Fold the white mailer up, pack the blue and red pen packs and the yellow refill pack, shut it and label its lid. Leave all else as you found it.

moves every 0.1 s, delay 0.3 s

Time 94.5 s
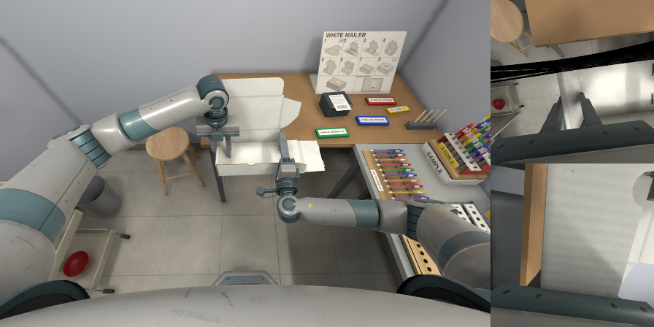C556 R533646377498500600499400500066e614624293 L481651361501600500600499503035e404596324 E499556

L497499499
L495498499500500500490
L493497499500500500490
L494497499500500500490
L494497498500500501490
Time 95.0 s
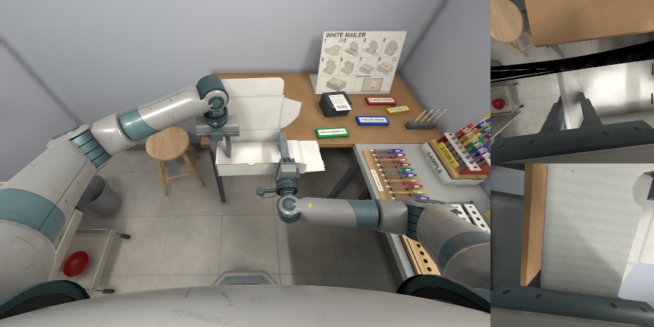C556 R533646377498500600500400500066e614624293 L480651361501600500600499503034e404596324 E499556

L493498499500500501490
L494499499500500502490
R501499499 L496499499500500502490
hold
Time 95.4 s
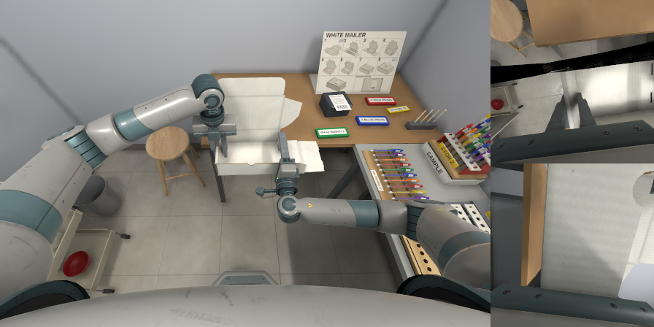C556 R533646377498500600501400500066e614625292 L479650361503600500600497503021e402596323 E499556

L499499499500500502493
L499499499500500502493
hold
hold
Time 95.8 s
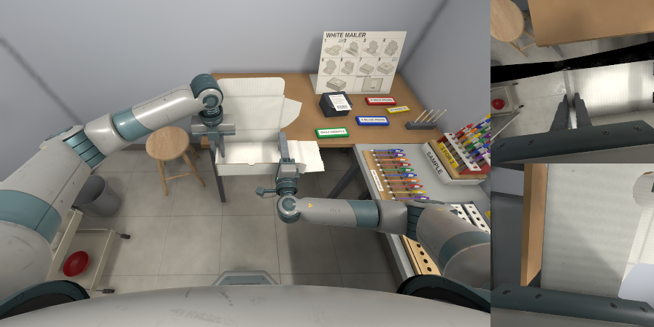C556 R533646377498500600500400500066e615625292 L478650361502600500600498504009e402595323 E499556

L500499499500500500500
hold
hold
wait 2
L499499498
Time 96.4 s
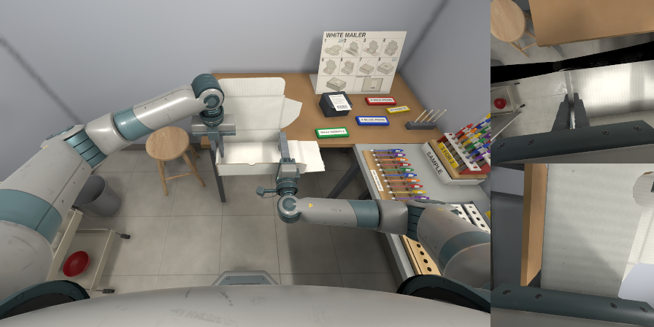C556 R533646377498500600500400500066e615624292 L478650361501600500600499504008e402595323 E499556

hold
hold
L499499499
hold
hold
R500499499500500500522
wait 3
